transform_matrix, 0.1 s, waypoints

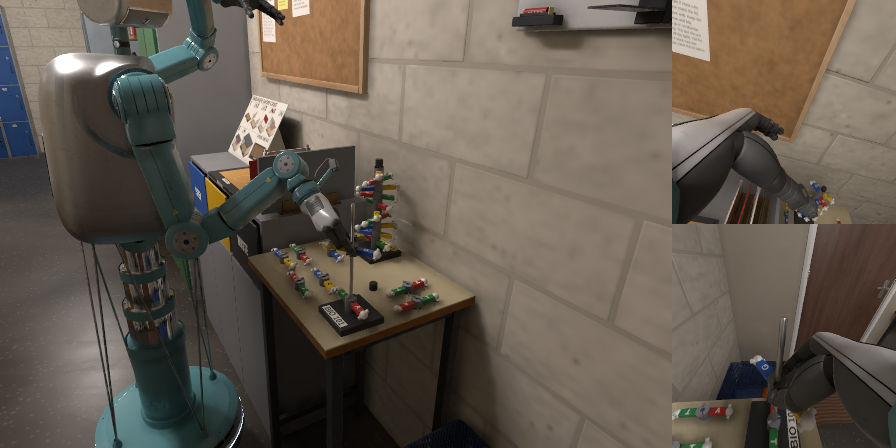R 391 -493 185, 52 -25 -82, -42 -91 1, 13, tips 15 27 124, 15 66 125, 7 44 65. L 433 51 666, 31 -78 -55, -92 -39 4, 96, tips 15 12 123, 21 -106 124, 4 -106 125. Base. Camera -58 -1225 595, 45 80 -38, 87 -49 0
right matrix: 0.747 -0.415 0.520 0.391 -0.333 -0.910 -0.248 -0.493 0.576 0.012 -0.817 0.185; gripper: 0.013; thumb: 0.015 0.027 0.124; index: 0.015 0.066 0.125; middle: 0.007 0.044 0.065
left matrix: 0.243 -0.919 0.310 0.433 -0.493 -0.392 -0.777 0.051 0.836 0.036 -0.548 0.666; gripper: 0.096; thumb: 0.015 0.012 0.123; index: 0.021 -0.106 0.124; middle: 0.004 -0.106 0.125
base: 0.000 0.000 0.000

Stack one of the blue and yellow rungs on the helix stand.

right matrix: 0.746 -0.414 0.522 0.390 -0.334 -0.910 -0.246 -0.493 0.576 0.009 -0.817 0.160; gripper: 0.000; thumb: 0.015 0.034 0.123; index: 0.016 0.059 0.124; middle: 0.006 0.044 0.065
left matrix: 0.236 -0.923 0.304 0.432 -0.498 -0.383 -0.778 0.051 0.834 0.032 -0.550 0.667
